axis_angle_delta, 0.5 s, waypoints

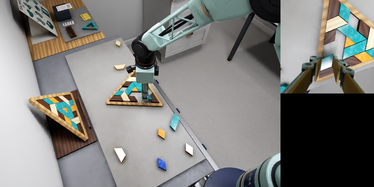R 753 -229 81, -1 1 -100, 26 -97 -1, 32. Base. Camera 582 345 926, 19 -55 -81, -95 -31 -1

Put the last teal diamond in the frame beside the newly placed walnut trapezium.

position: 0.0 0.0 -0.4; rotation: -0.95 -0.28 0.15 0.8; gripper: 2.2
base: 0.0 0.0 0.0
